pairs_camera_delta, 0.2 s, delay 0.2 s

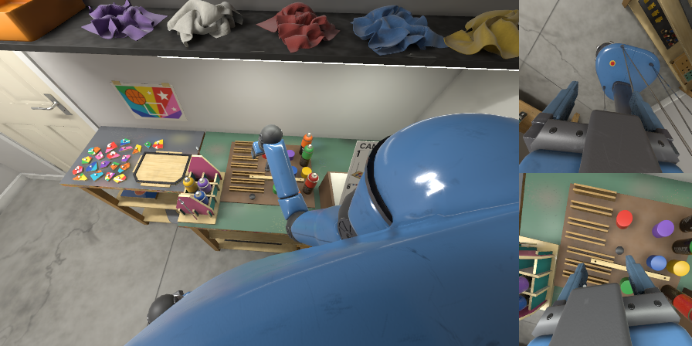R 11 -90 863, -13 18 98, 95 -27 17, 70. L -261 494 701, 0 53 85, 86 -43 27, 94. Base. Head -28 58. Camera 1741, 0 -53 -85

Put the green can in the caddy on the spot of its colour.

R: position x=+94 y=-26 z=+19 rotation rx=+2.3 ry=+5.8 rz=+9.7 | L: position x=+0 y=+0 z=+0 | base forward=+0 left=+0 turn_left=+0.0 | head pan=-0.1 tilt=+0.0
